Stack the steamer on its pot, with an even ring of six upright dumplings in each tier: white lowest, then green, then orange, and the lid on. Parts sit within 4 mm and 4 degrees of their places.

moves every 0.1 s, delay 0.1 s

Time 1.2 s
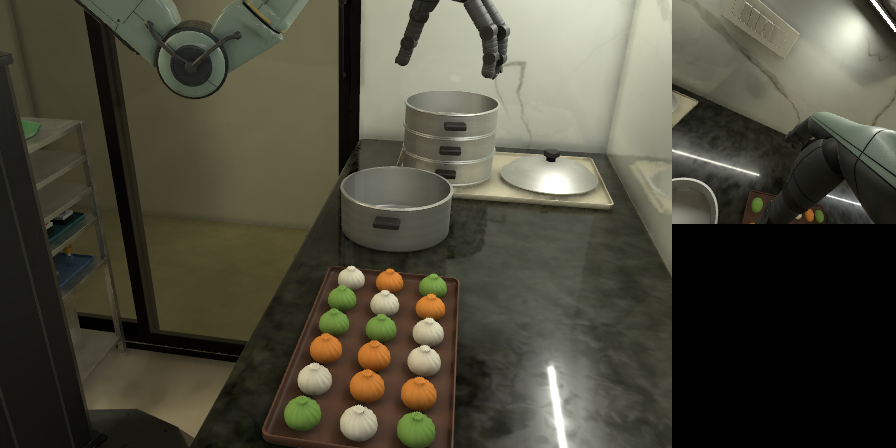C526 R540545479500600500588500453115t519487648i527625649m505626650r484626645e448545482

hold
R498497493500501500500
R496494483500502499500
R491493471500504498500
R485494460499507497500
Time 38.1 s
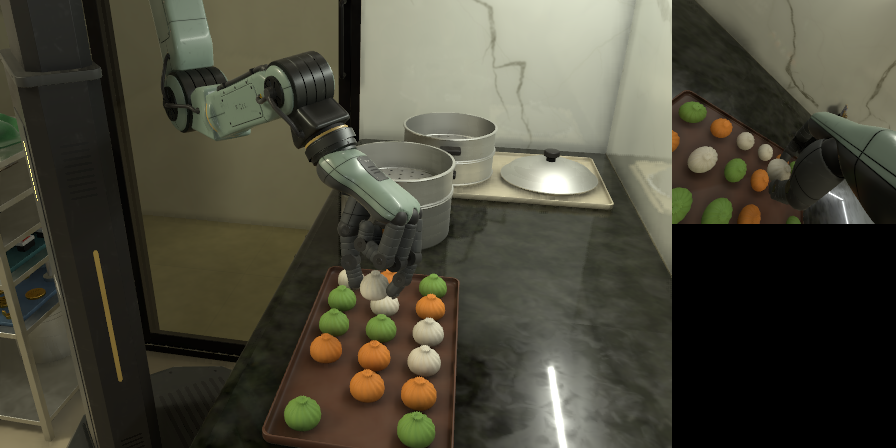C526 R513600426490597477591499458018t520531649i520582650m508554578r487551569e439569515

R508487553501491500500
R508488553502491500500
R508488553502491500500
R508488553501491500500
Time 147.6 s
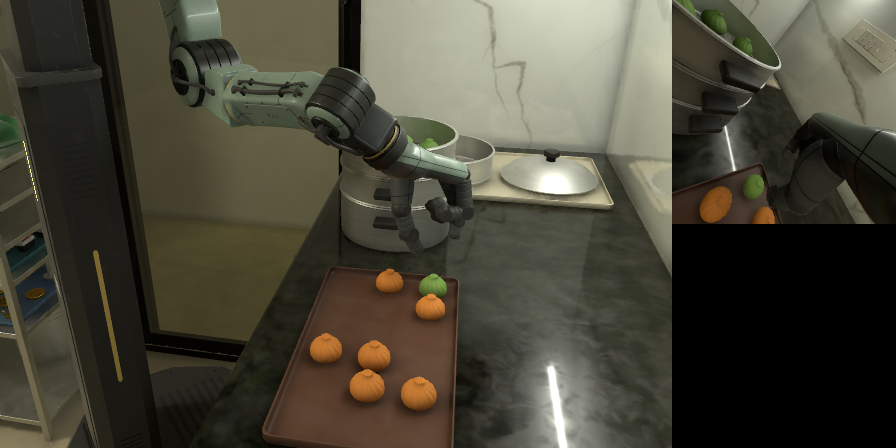C526 R537609456519598493586487550030t519522649i520590650m508552589r487549579e448555506

R500511500
hold
hold
hold
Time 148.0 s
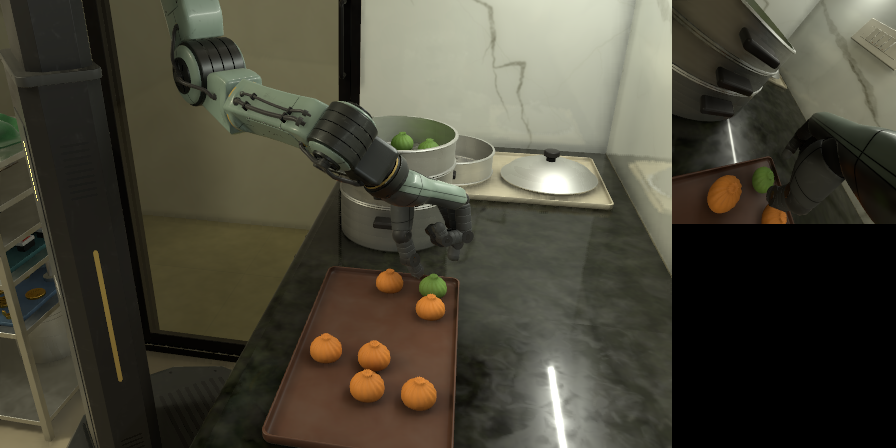C526 R537613455520598493585487551030t519522649i520590650m508552589r487549579e448555505

R500512500500499500500
R500523500
R500522500
R500515500
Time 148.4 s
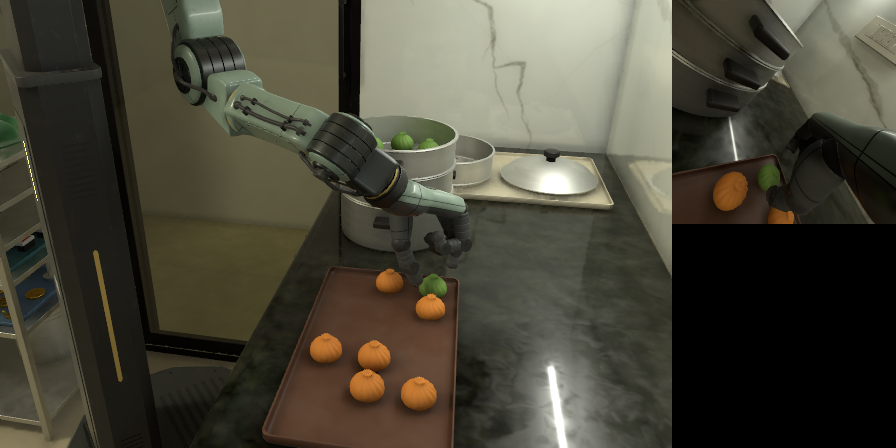C526 R537620455519598493584487552030t519522649i520590650m508552589r487549579e449554504

R499508501
hold
hold
hold
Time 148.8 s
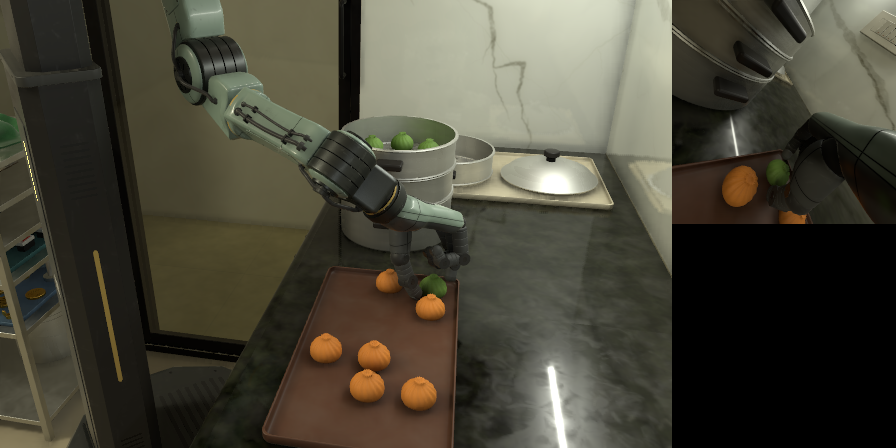C526 R537623455520598493584487552030t519522649i520590650m508552589r487549579e449554504

Rt500502500i500498500
Rt500505500i500495500
R500500500t500509500i500492500
Rt500511500i501490500
Rt500511500i501489500
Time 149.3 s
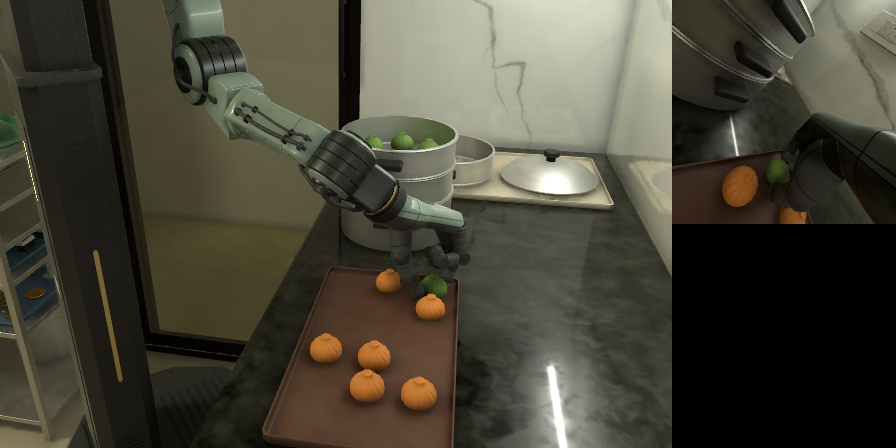C526 R537623455520598493584487552020t520529649i520584650m508552589r487549579e449554504

Rt500500499i500497499
Rt500504498i500494498m500500497r500500498
Rm500499496r500500496
R500499500t501508499i501493499
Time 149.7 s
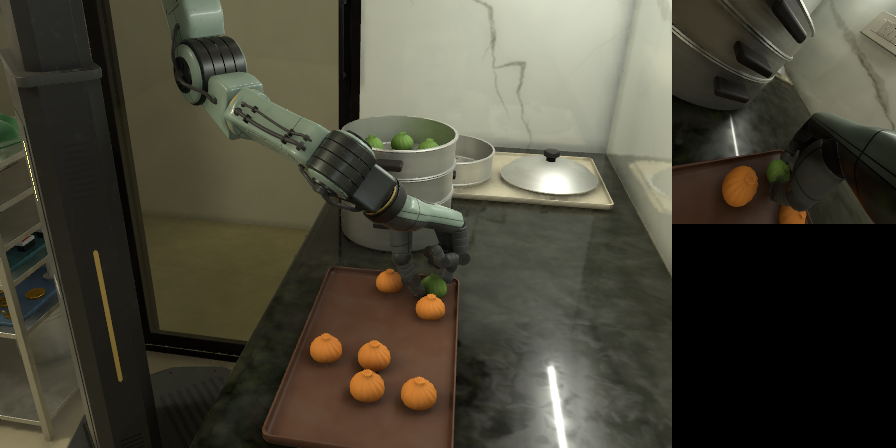C526 R537623455520598493584487552019t519529648i520582650m508552587r487549578e449554504

R500494500t501508499m500500496r500500496
R500487500m500500496r500500497
R500476500m500500496r500500497
R500466501500499500500m500500496r500501497
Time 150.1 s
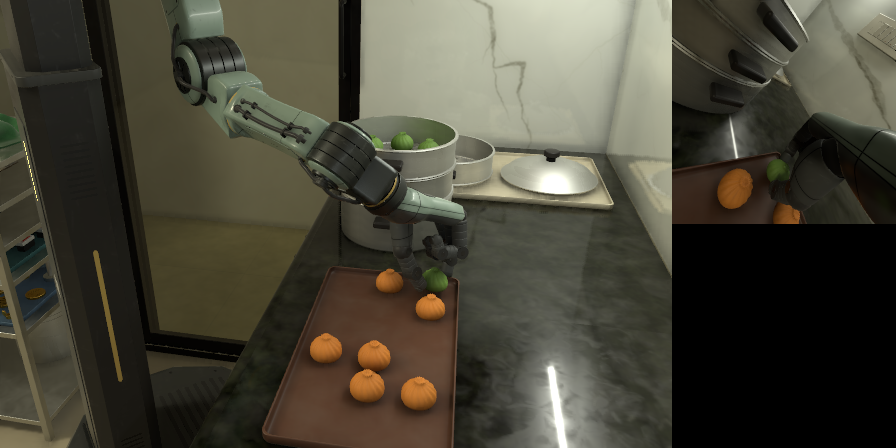C526 R537617455520598493584487552017t520531649i520582650m508551582r487549573e448555505

R500458504500497501500
R500455508500494501500
R501454514501493500500m500501498r500501498
R501456520501492500500
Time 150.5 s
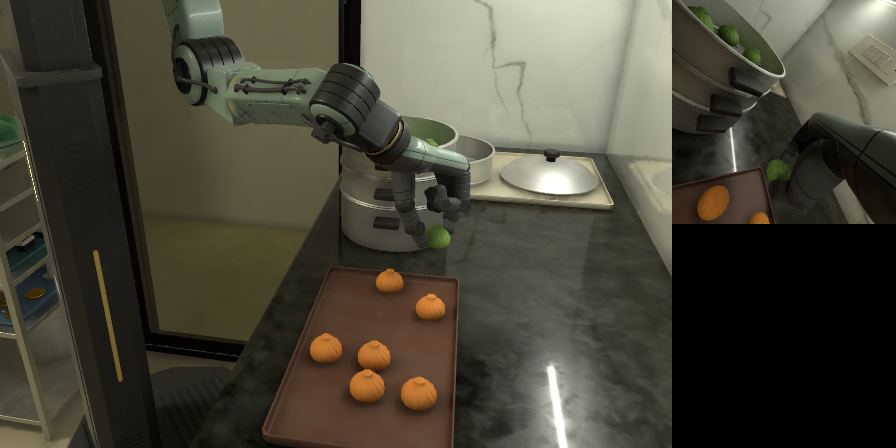C526 R537597459520598494580487558017t520531649i520582650m508552579r487550571e448555506

R501459526501492501500
R502462531501491501500
R502467536501491500500
R501471539501491500500
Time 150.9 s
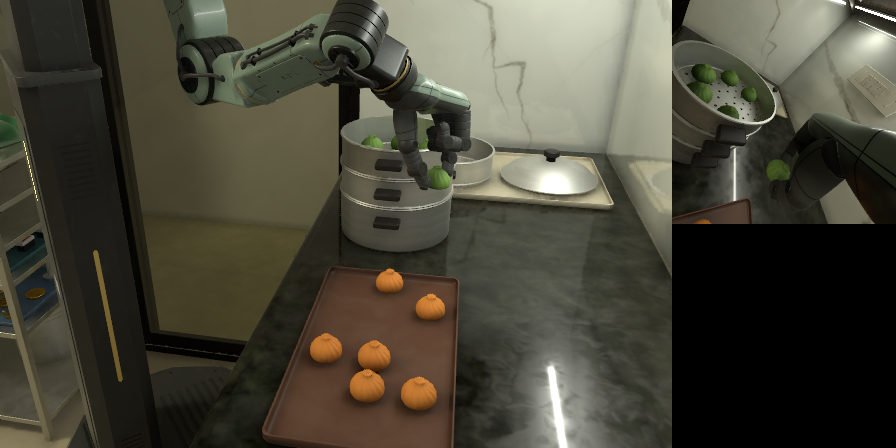C526 R537580472520598496572487568017t520531648i520581650m508553578r487550569e450555508

R501476543501491500500
R502481545501491500500
R502488547501492501500
R502495546501493501500
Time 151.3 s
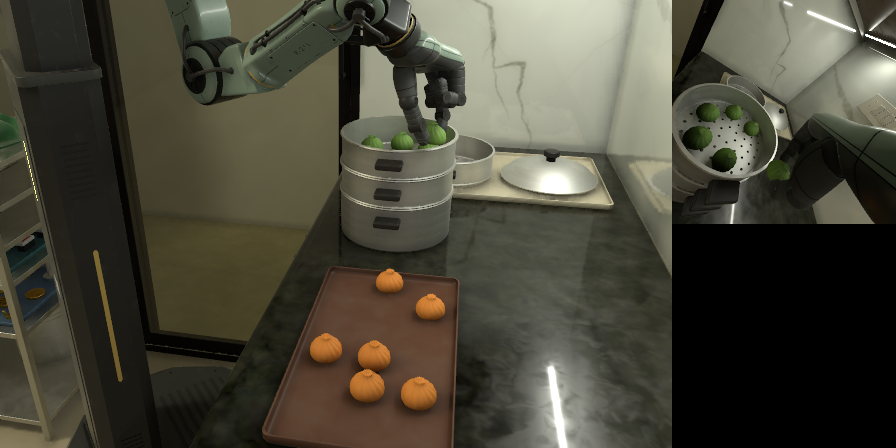C526 R537572492520598499563488576016t520531648i520581650m508553578r487550569e450556514

R501506537501494500500
R500513525501496500500
R500510512
R500503503
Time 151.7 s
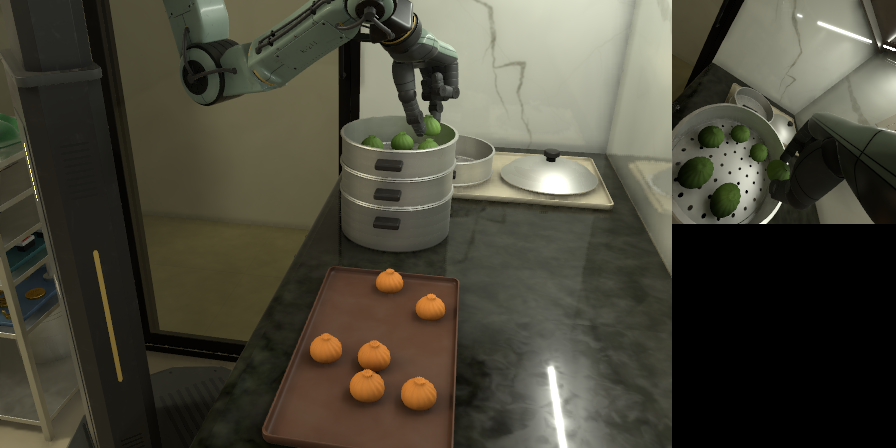C526 R538575504520598500559488580016t520532648i520581650m508553578r487550569e448558519

hold
R500500500
R500502500
R500510500
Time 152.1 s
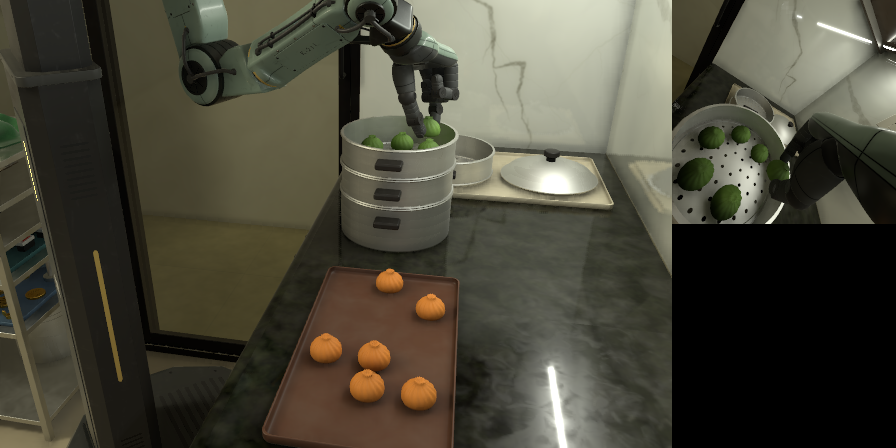C526 R538575504520598501559487580016t520532648i520581650m508553578r487550569e447558519

R499519500
R499524500
R499525499500500499500
R499520499
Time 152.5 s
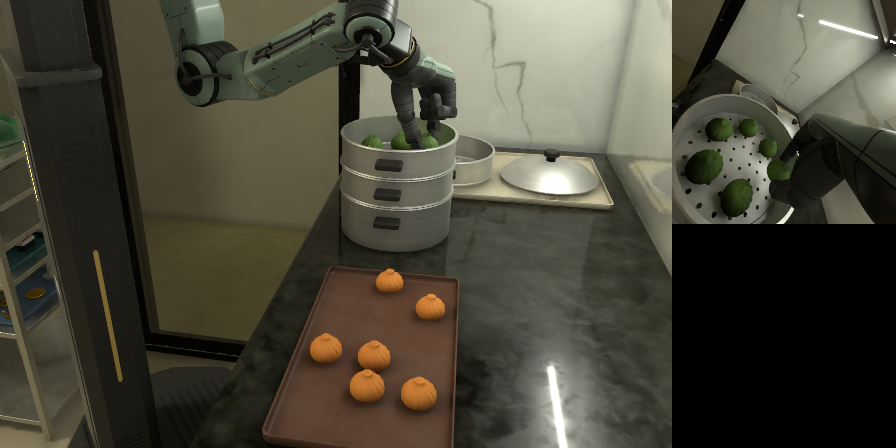C526 R537585504520598501558487580016t520532648i520581650m508553578r487550569e444559521

R499513500
R500506500
Ri501493498m500501500
hold
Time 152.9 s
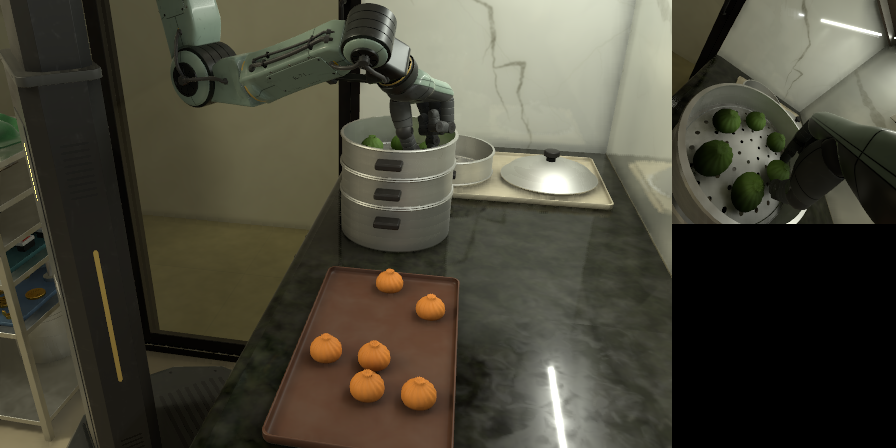C526 R537589504521598501559487580016t520532648i520581650m508553578r487550569e443559522

hold
Rt500503500i500497500
Rt500501500i500501500m500499500
Rt500499500
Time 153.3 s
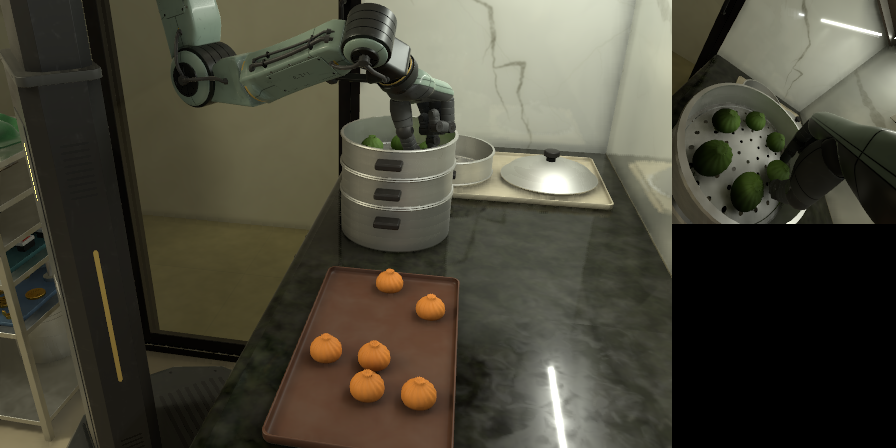C526 R537589503521598501559487580017t520531649i520581650m508553578r487550569e443559522

Ri500501500
Rt500499500i500501500
Rt500498500i500502500
Rt500495500i499505500m500500501r500500501
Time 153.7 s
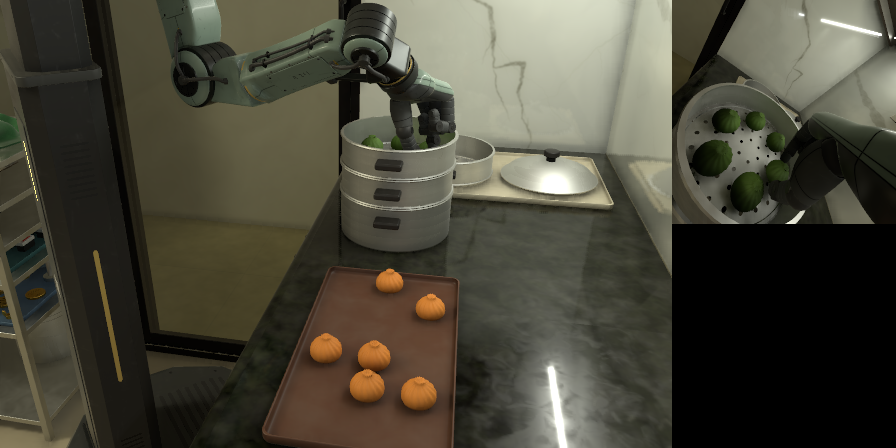C526 R537589503521598501559487580019t520530649i520583650m508553578r487550569e443559522

Rt500493500i499507500m500500506r500499505
Rm500500507r500499507
Ri500503500m499500507r500499507
Rm499500506r500499505
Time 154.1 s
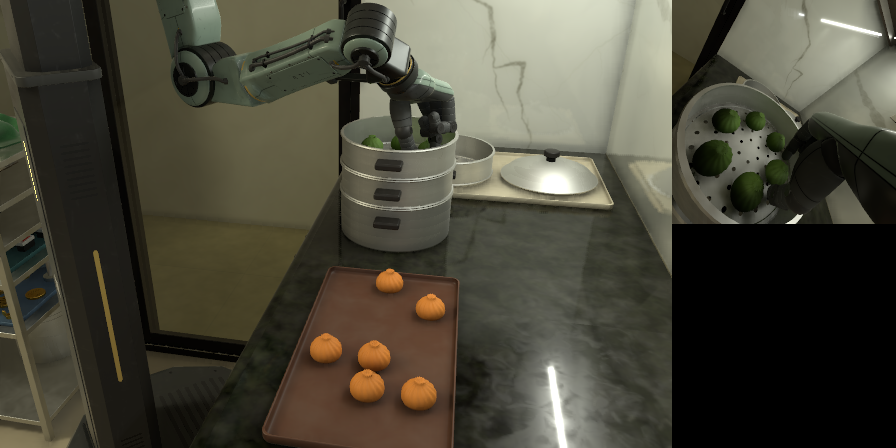C526 R537589503521598501559487580029t519523649i519590650m508552585r487549576e443559522

Rr500499503
R500494500
R500484500r500500501
R500475500m500500501
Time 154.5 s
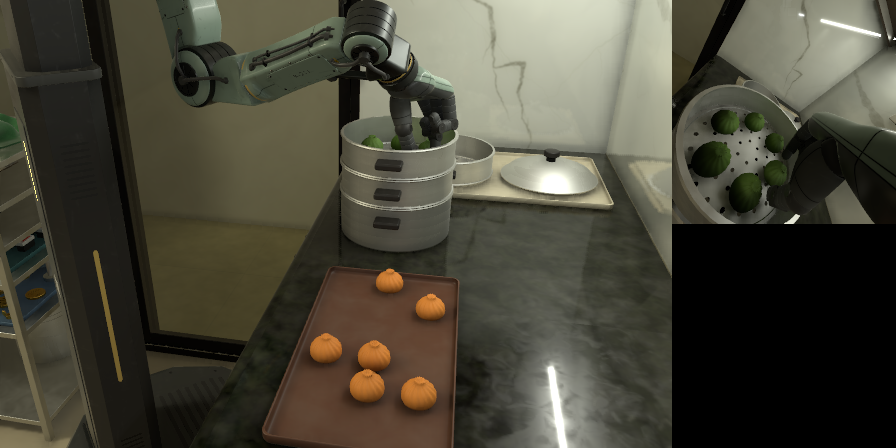C526 R537586503521598501559487580029t519523649i520590650m508552589r487548579e444559521

R499469500
R500474500
R500488500
hold
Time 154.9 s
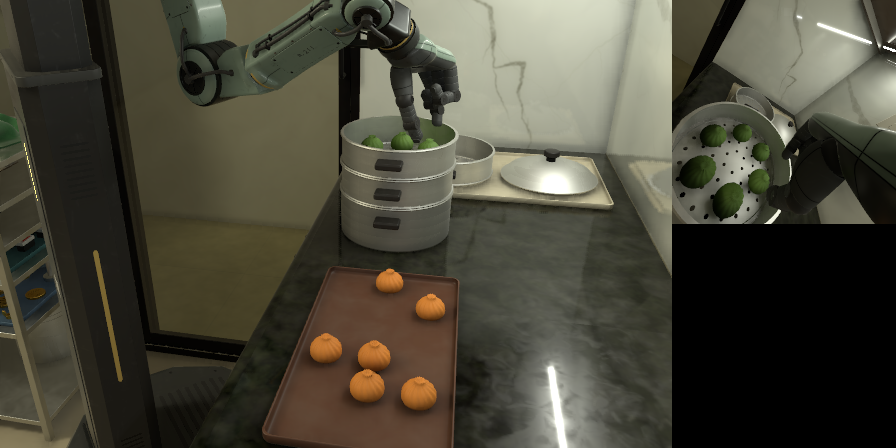C526 R537575503521598501559487580029t519523649i520590650m508552589r487548579e447558519

hold
hold
Rt500496501i500505501m500501505r500500501
Rt500485502i501516502m499503523r500498516
Rt500474501i504525501m498526549r498513546
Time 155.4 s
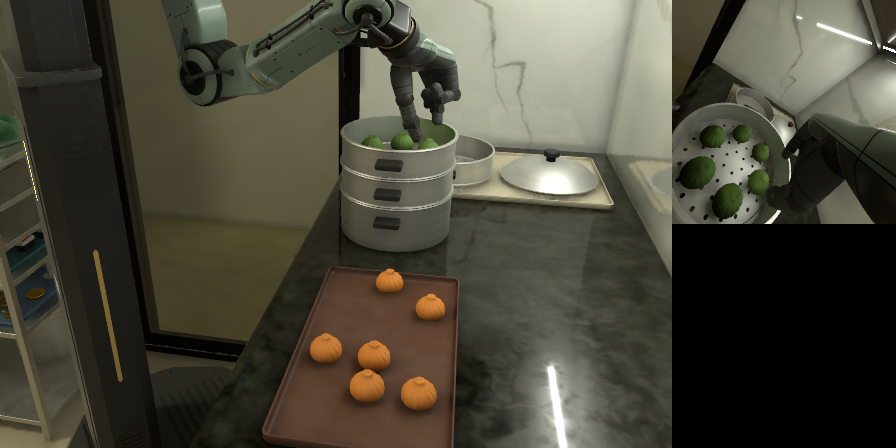C526 R537576503521598501559487580038t519518650i520597651m507552597r487547583e447558519

Rt500471498i505527498m498564553r497546563
Rt500479497i503515498m499562536r496574548
Rt500489497i504510498m500542511r499565520
Rm500521500
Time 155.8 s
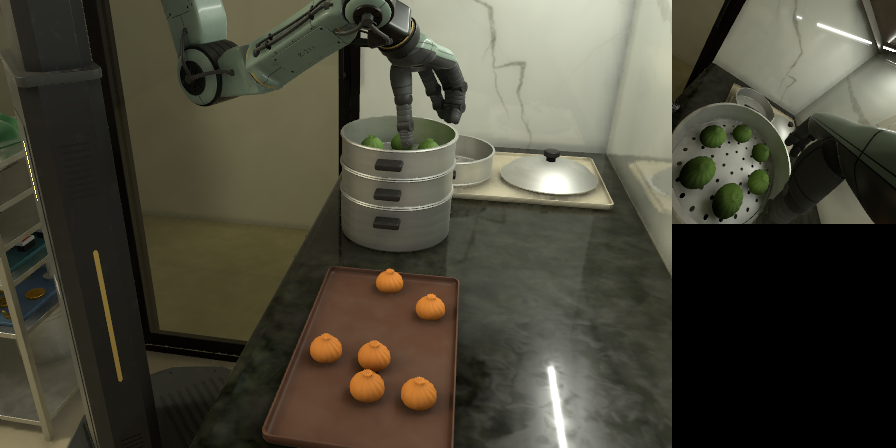C526 R537576503521598501559487580111t519488648i525623650m506615650r483613648e447558519

Rr501513498
R500499502t500505501i501499500m500497500r500501499
R500494509t500509501i500495500m500489500r500495499
R501490517501501500500t500512501i500493500m500488500r500491499
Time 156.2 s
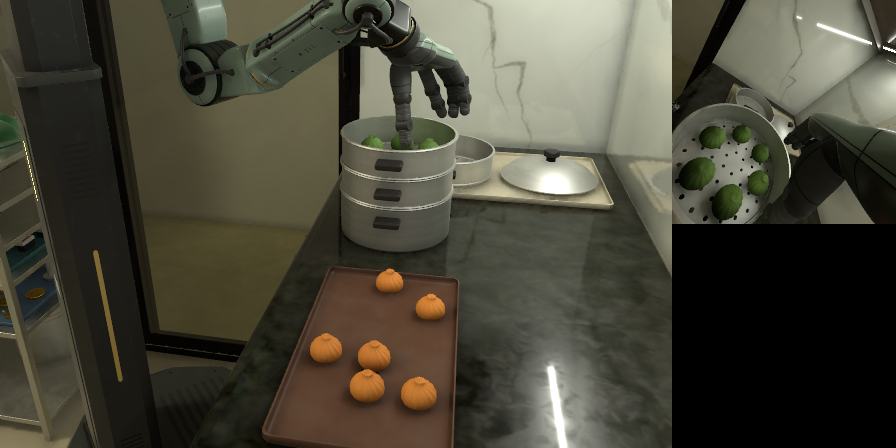C526 R537575505521598501559487580107t519492648i527618651m506618650r484623646e447558520

R501489523502502500500t500511500i500493499m500490500r500490500
R500490527502503500500t500511500m500491500r500490500
R500492528502503500500t500511500i501495499m500489500r500490500
R500494528502503499500t500511500i500493499m500489500r500489500
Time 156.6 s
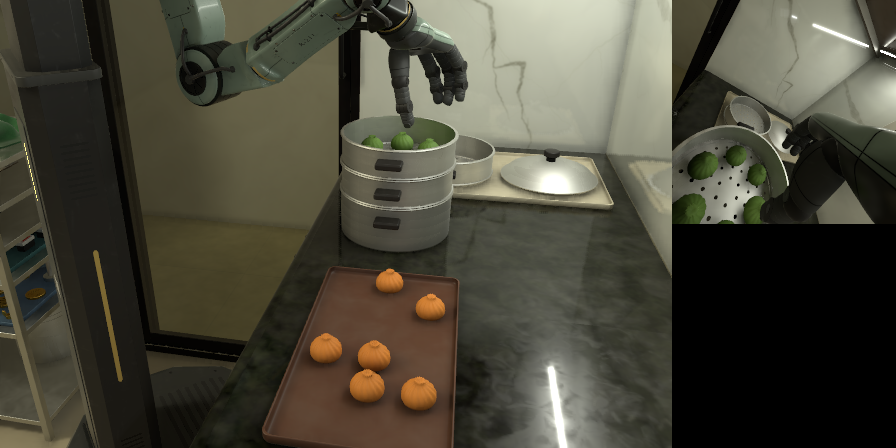C526 R537570516520598503562485577082t519506649i527610650m506605650r484610645e445559524

R501496528502503499500t500511500i500491500m500489500r500489500
R501497529503503500500t500511500i500490500m500489500r500489500
R500498529503503500500t500510500i500490500m500489500r500489500
R500498528502503499500t500509500i500489500m500489500r500489500
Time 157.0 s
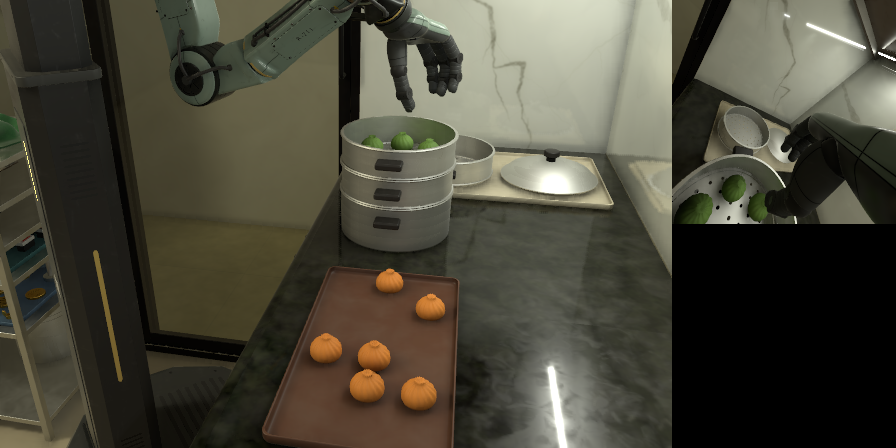C526 R538569529521598505566483573056t519520649i527598650m506591650r484596645e441561528

R500500528503503499500t500508500i500489500m500489500r500489500
R500501529503503499500t500509500i500489500m500495500r500489500
R500503529503503499500t500509500i500489500m500495500r500495500
R501504528503504499500t500501500i500498500m500498500r500495500
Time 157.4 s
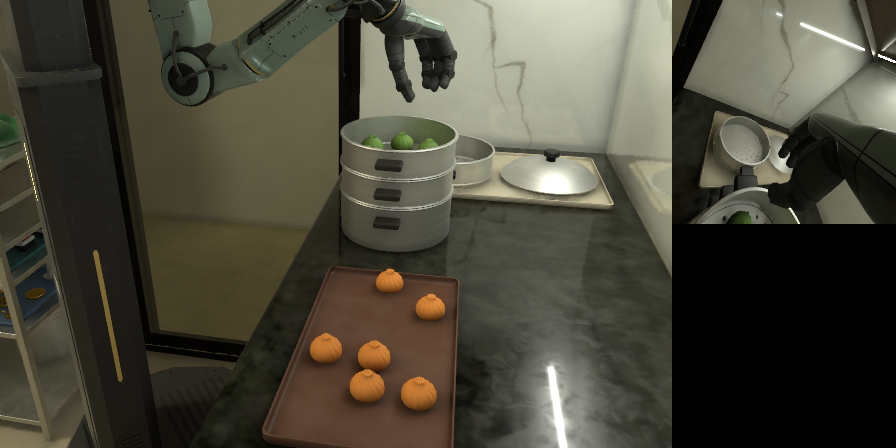C526 R538569542522597507569479569034t519530649i527585650m506582650r484583645e435562532

R500506528503504500500t501511497i500493498m500493498r500496500
R500507528503503499500t500501500i500498500m500499500r500497500
R500510527503503499500t500501500i500499500
R500512526503504499500t501511497i500494499m500497499
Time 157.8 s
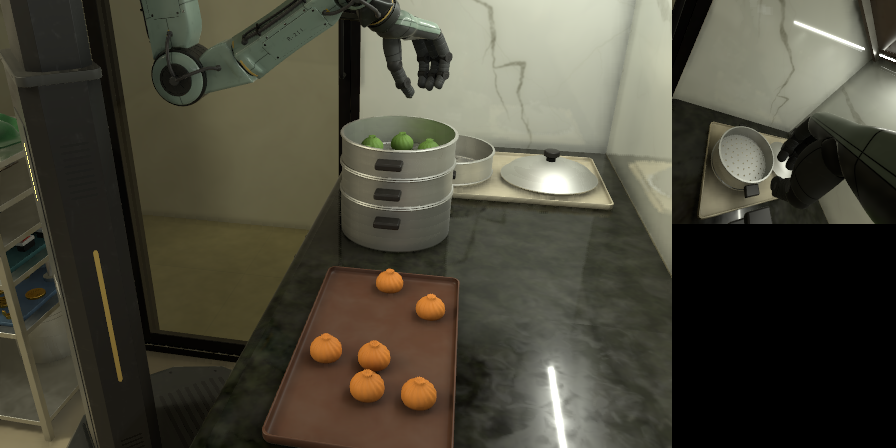C526 R538573555523597509573477564027t520534648i527581650m506578650r484580645e430562535

R500514525503504499500t500498500i500500501m500501500
R500516523503503499500t500499500i500500501m499500500
R500518521502503499500t500505499i500496499m500499500
R500521520502504499500t500497502i500499500m500501501
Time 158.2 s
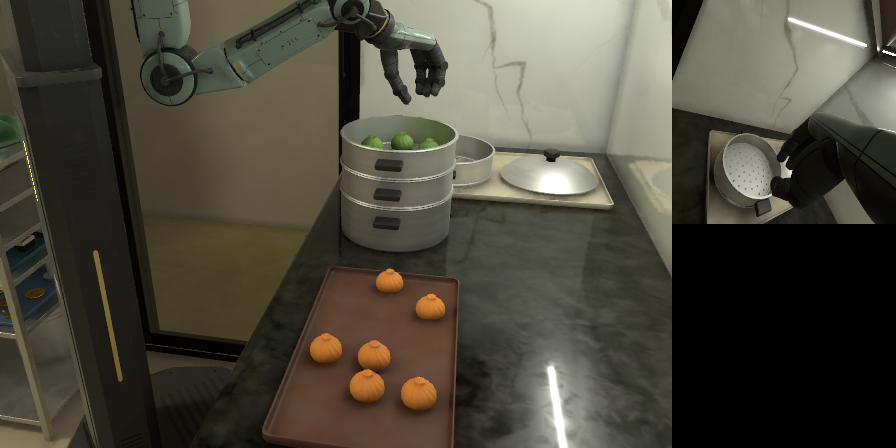C526 R538580566524596511576474559023t520537647i527579650m505578649r484580645e424562535

R500523517503504499500t500500501i500497499m500499500
R500525515503503500500t499494502i500502501m500502501
R500526513502503500500m500501500
R500527510502503499500
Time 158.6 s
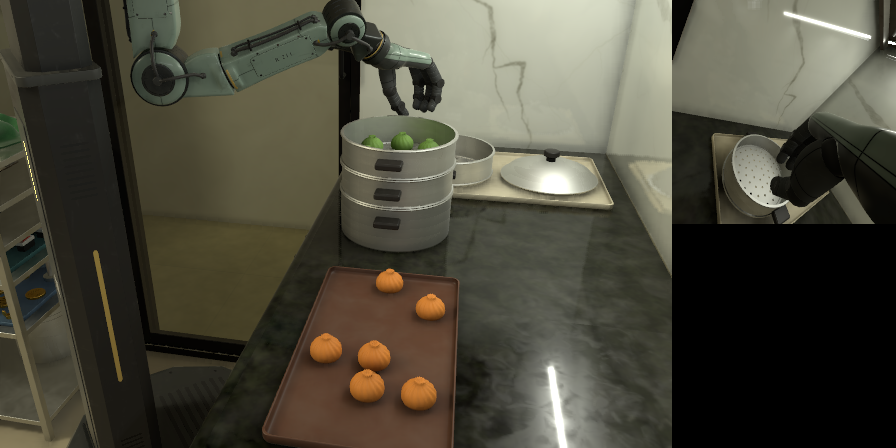C526 R538591573524596513580472554024t519535649i527578650m505578650r484580645e420562535

R500528507502502499500t500499500i500501500
R500528505502502499500
R499528503502503499500
R499525501
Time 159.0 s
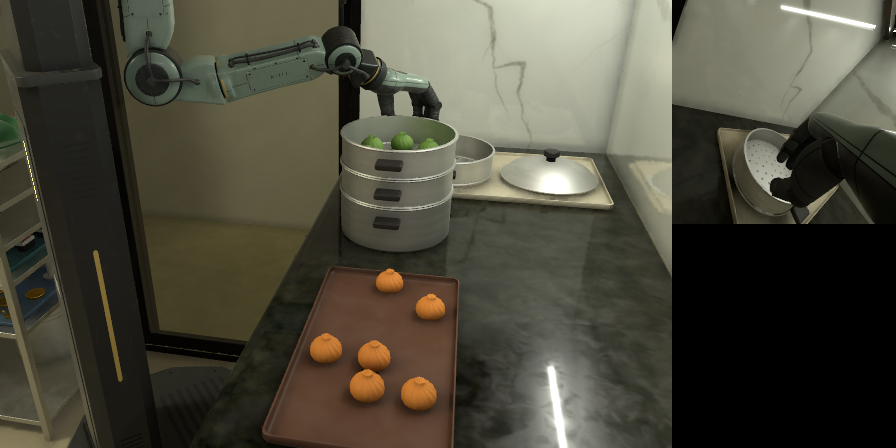C526 R538603575526595515581470550026t519534649i527579650m505578650r484580645e417562534

R500515500501501500500
R500505500
hold
hold
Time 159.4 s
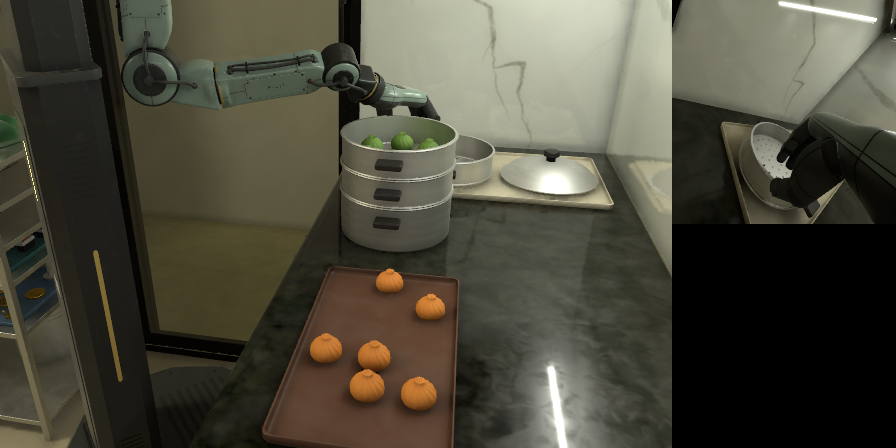C526 R538607575526595516582470549026t519534649i527579650m505578650r484580645e416562534

R500509500
R500520500
R500525500
R500524500
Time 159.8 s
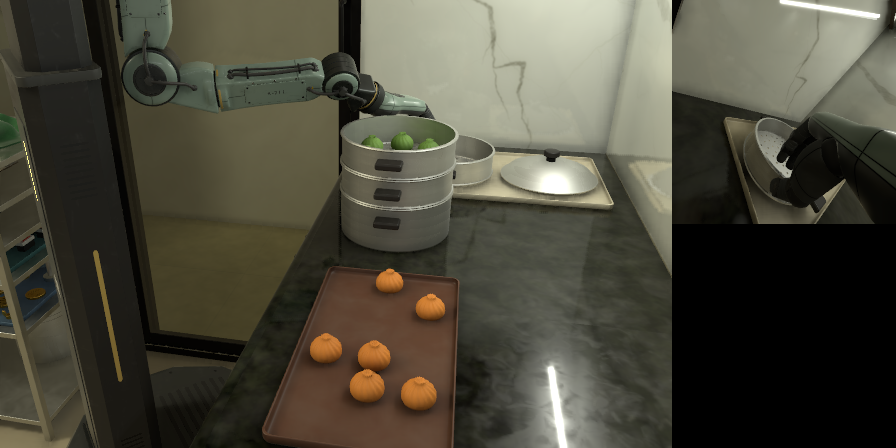C526 R538614575526595516582470549026t519534649i527579650m505578650r484580645e417562534

R500519500
R500512500
R500506500
hold
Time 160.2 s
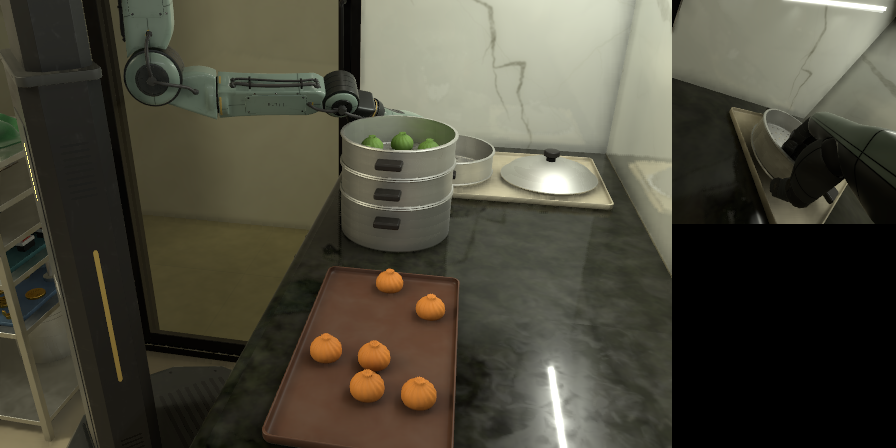C526 R538620575526595516582469549026t519534649i527579650m505578650r484580645e417562534

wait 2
Rt500504500i500497500m500497500r500496500
Rt500505500i500495500m500495500r500495500
Rt500505500r500495500
Rt500505500i500495500m500495500r500495500
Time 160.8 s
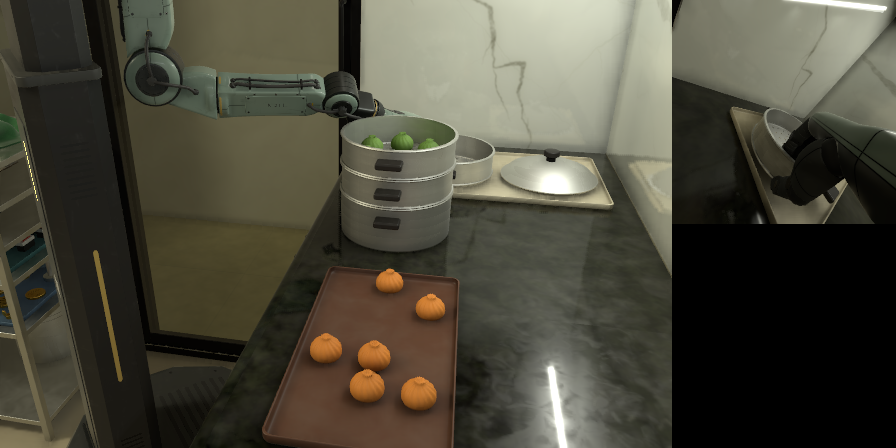C526 R538620575526595516582470549017t519538649i527575650m505574650r484575645e417562534

Rt500504500i500495500m500495500r500495500
Rt500505500i500495500m500495500r500495500
Rt500505500i500495500m500495500r500495500
Rt500505500i500495500m500495500r500495500
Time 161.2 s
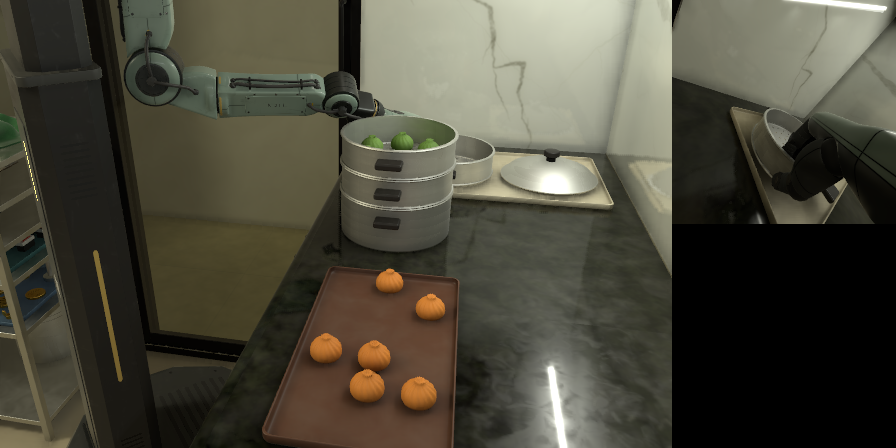C526 R538620575526595516582470549006t520543649i527569650m505569650r484569646e417562534

Rt500500499i500495500m500495500r500495500
Rt500499500i500499500m500495500r500495500
Rt501511497i500494498m500499499r500498499
Rt502523492i500490495m500497497r500497499
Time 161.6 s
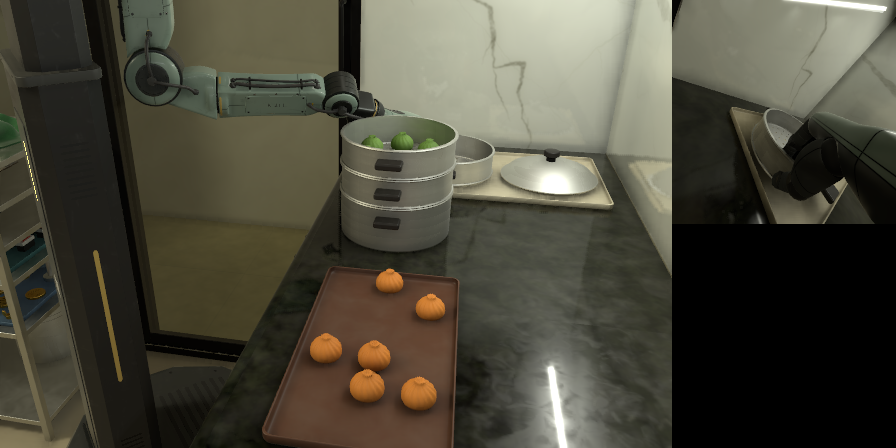C526 R538620576526595516582470549002t520543649i527566650m505563650r484565646e417562534

Rt503530488i499485494m500495496r501496498
hold
R500496500i499484494m501494497
R500491500i500483493m501494497
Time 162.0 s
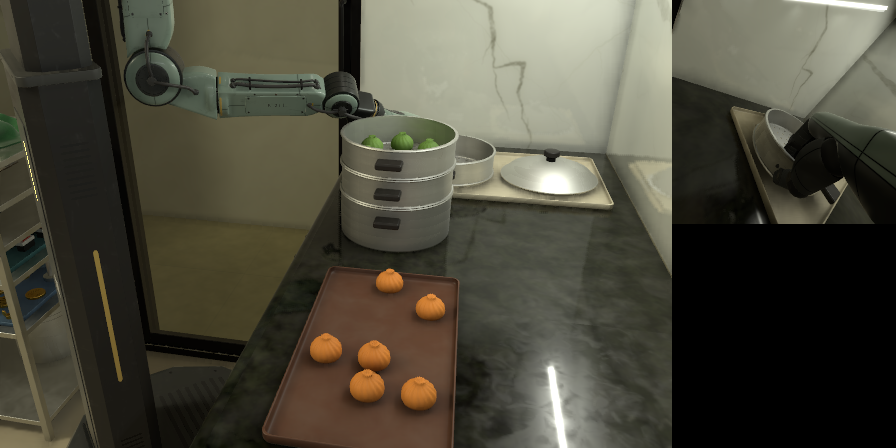C526 R538620576526595516582470549000t520547648i526567650m505564649r484565646e417562534

R500484500
R500475500t502526489
R500467499
R499459498
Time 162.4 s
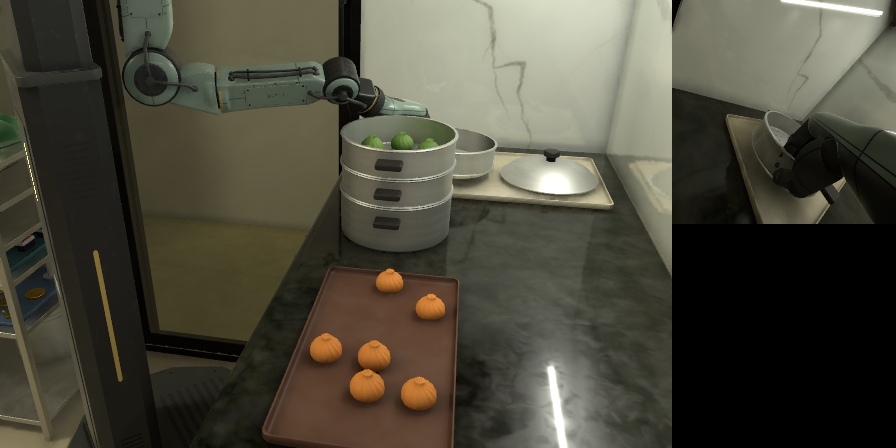C526 R538610575525595516582470549000t520547648i528567650m506564649r484565646e416562534

R497453494
R495451490
R493453485
R490455479500501500500
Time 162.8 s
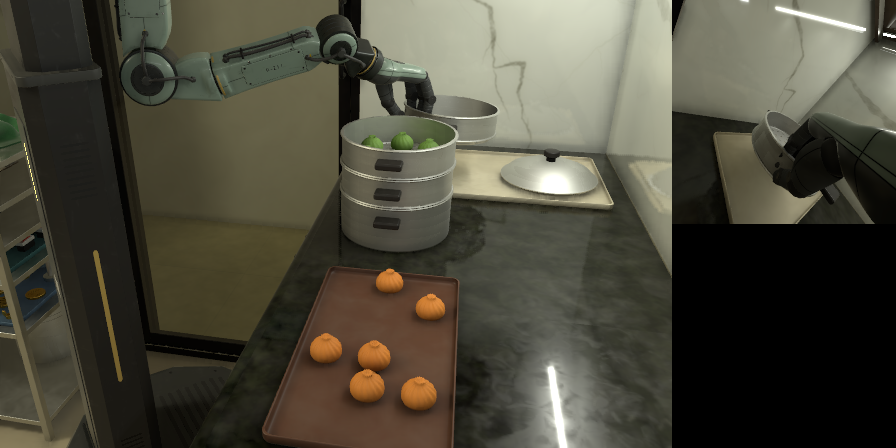C526 R536589571526595516582470549000t520547648i528567650m506564649r484565646e415562534

R487458473
R484463469
R482469465
R481473462
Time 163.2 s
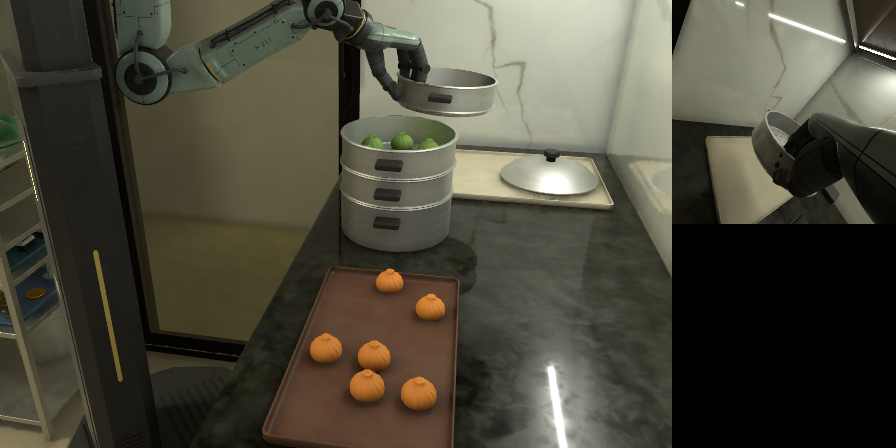C526 R529573557526595515582470548000t520547648i528567650m506564649r484565646e413562536

R480477460
R480481459499500500500
R480486459m500495498r500495498
R480489459499500501500
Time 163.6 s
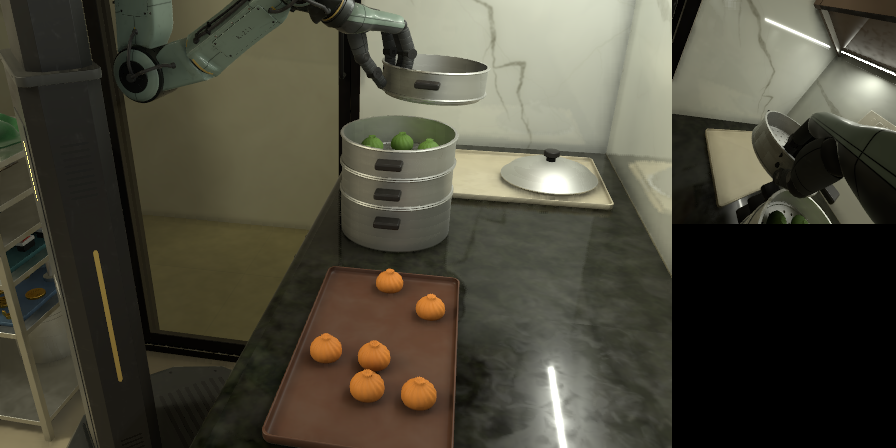C526 R520564539526595515582470548000t520547648i528567650m506564649r484565646e414562539

R480492459
R479494459
R479497459
R480499459
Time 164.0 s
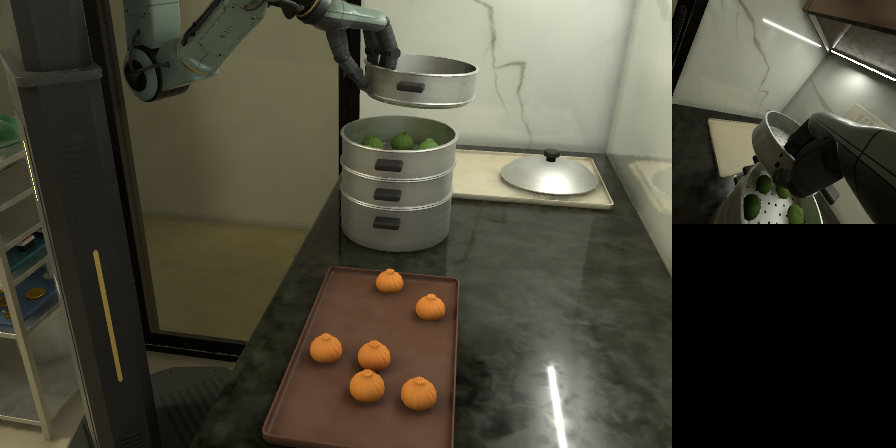C526 R511562521525596515583471548000t520547648i528567650m505564649r484565646e418562540

R481502461
R484506468500501501500
R488508476
R494505487
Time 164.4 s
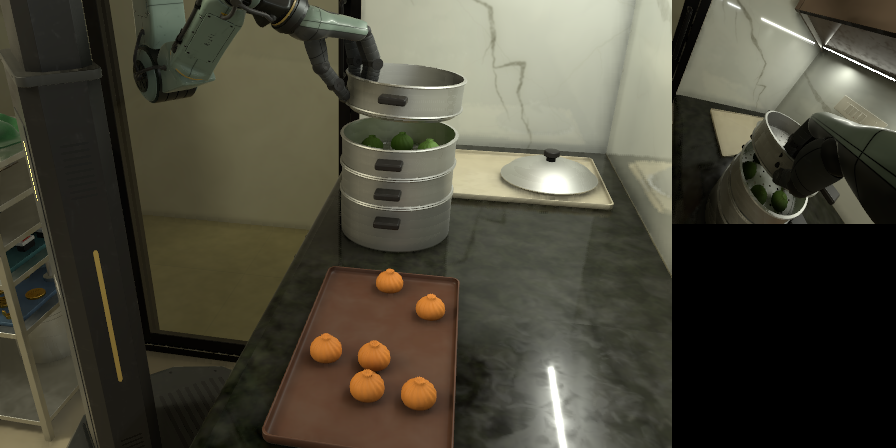C526 R504564507525596515583471547000t520547648i528567650m505564649r484565646e421562538

hold
Rt501526489m500496498r501494497
hold
R500501499500499499500
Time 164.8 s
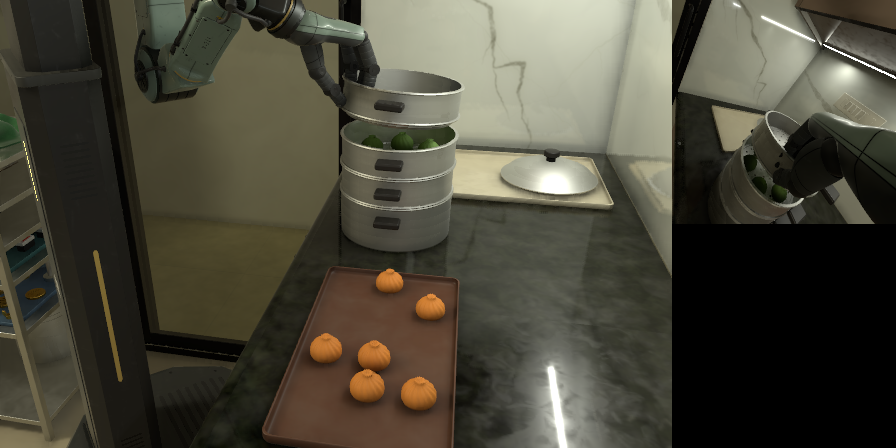C526 R503564506524596514583472547000t520547648i528567650m505564649r484565645e422562537

R500507499500497499500
R500513498501496500500
R501512499501497500500
R500508500
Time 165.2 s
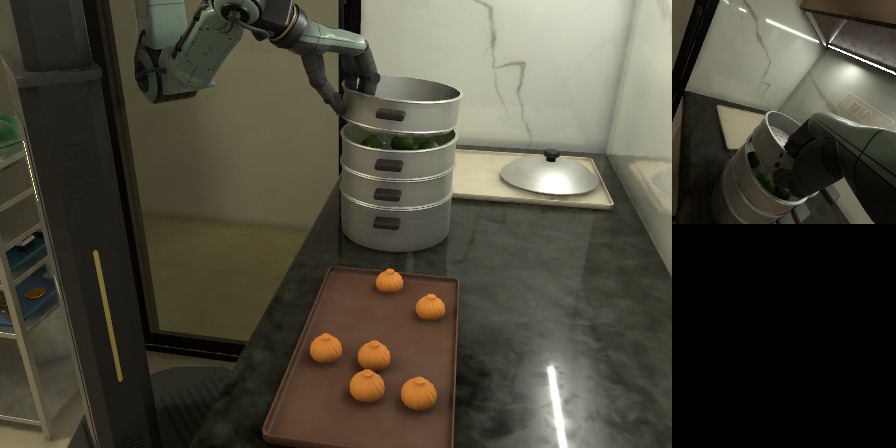C526 R503569505523596516581472551000t520547648i528567650m505564649r484565645e422562537

R500506500
R500506500
R500505500501500499500
R501504501501500498500t501525490i498482492r500495498
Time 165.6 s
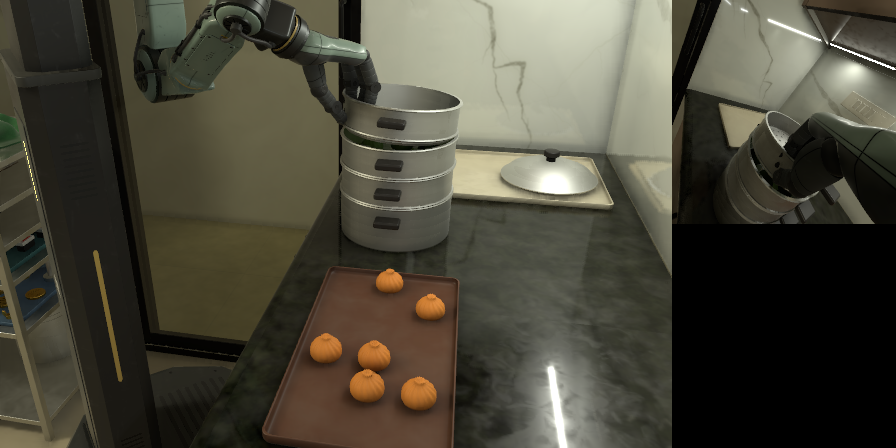C526 R504572506523596517581472551000t520547648i528567650m505564649r484565645e421562538

R501507500501500497500
R499510500501500496500
R498509500501500496500
R498507500501500496500
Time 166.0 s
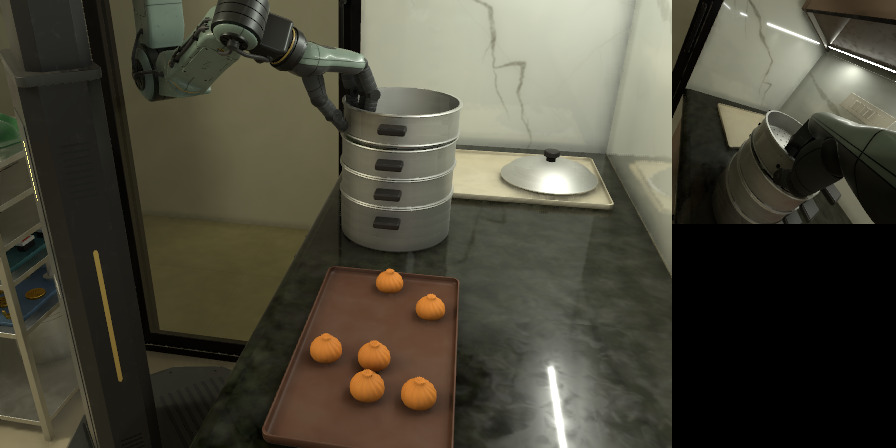C526 R504576506528594518579467551000t519547648i525566650m505563649r483565645e420562541

R499504500
hold
hold
R500499500500500499500
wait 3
R500500500500500500500t500515495i501489496m500498499r501496498
Rt500503499i500498499m500499500r500499500
Rt500499500i500501500m500501500r500501500
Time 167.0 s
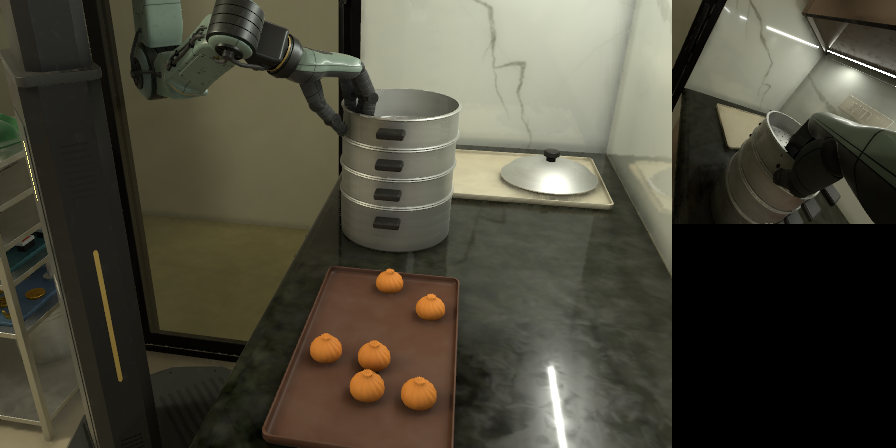C526 R503576506530594518579465551001t519546648i526568650m505564649r483565646e419562542

hold
Rt500499500m500501500r500501500
Ri500501500m500501500r500501500
Rt500496500i499504500m500504500r500504500
Rt500492500i500508499m500509500r500509500
Rt500488499i501510499m500512500r501509499
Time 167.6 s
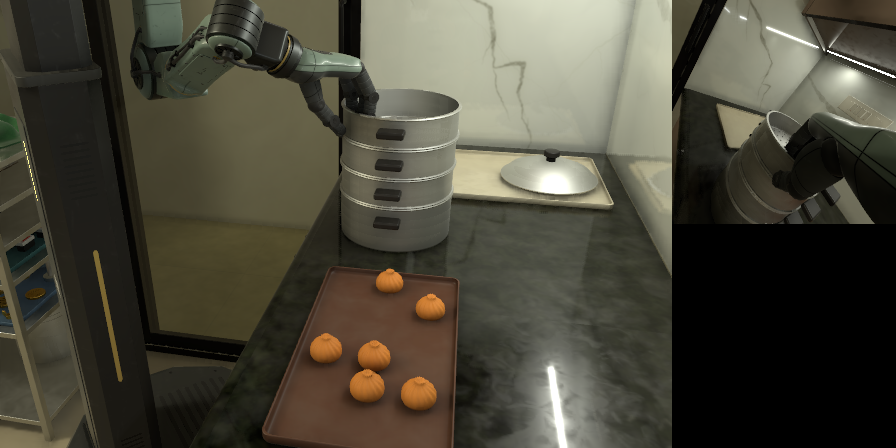C526 R503576506530594518579465551010t519541649i525572650m505569649r483570646e419562542

Rt500491500i502508500m500511501r500510500
hold
Rr500504500
R500496500500500501500
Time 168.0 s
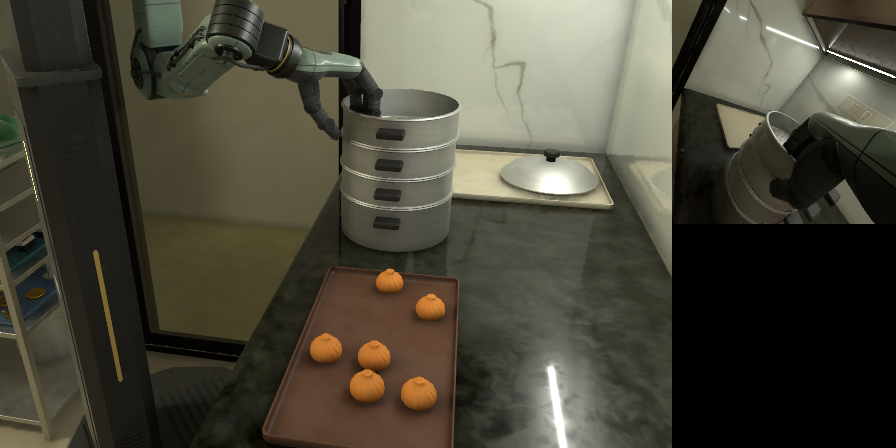C526 R503576506530594518579465551028t519532649i527580650m505580650r483580646e419562542

R500485500
R500474500
R500466500
R500468500
